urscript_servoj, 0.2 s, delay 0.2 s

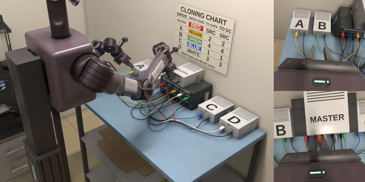R joints 51 -9 -29 54 -35 -80 64, 676 34 157, 41 0 -91, 0 -100 0, 15. L joints 10 0 17 113 -63 -80 47, 556 257 181, 63 0 -77, -1 -100 0, 30. Torso joints 793. Base. Camera -398 -1091 995, 51 69 -52, 80 -60 -1
servoj([0.8899, -0.1593, -0.5089, 0.9416, -0.6106, -1.4001, 1.1221]) # right
rq_move(221) # right
servoj([0.1759, 0.0033, 0.3024, 1.9809, -1.0994, -1.3997, 0.8254]) # left
rq_move(186) # left
set_torso([0.793])
set_base([0.000, 0.000, 0.0000])

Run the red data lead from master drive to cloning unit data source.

servoj([0.8580, -0.1420, -0.5221, 1.0086, -0.6150, -1.4134, 1.1367]) # right
rq_move(198) # right
servoj([0.1720, -0.0056, 0.3094, 1.9910, -1.1060, -1.4034, 0.8233]) # left
rq_move(185) # left
set_base([0.001, 0.000, 0.0000])
